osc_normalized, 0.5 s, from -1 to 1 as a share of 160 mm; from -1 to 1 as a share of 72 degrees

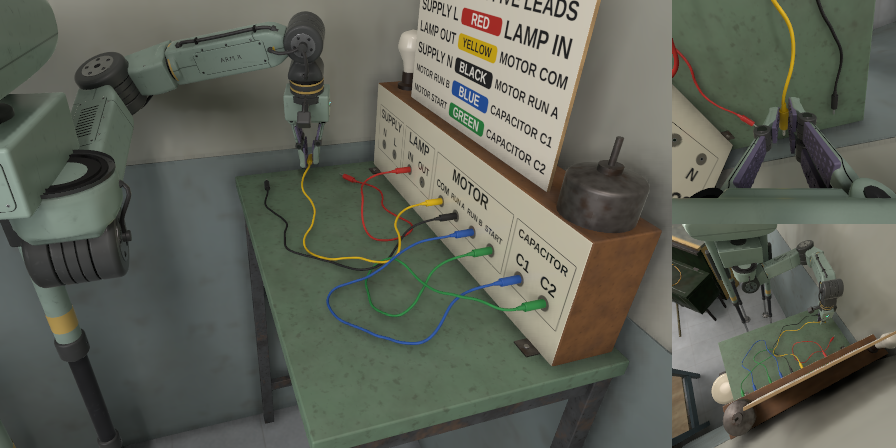R 580 336 95, 5 20 -98, -98 22 0, 11. Base. Camera 465 -607 504, 15 84 -52, 98 -17 1

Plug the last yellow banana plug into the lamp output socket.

[0.287, -0.286, 0.077, 0.004, 0.001, -0.368, 1.00, 0.000, 0.000, 0.000]
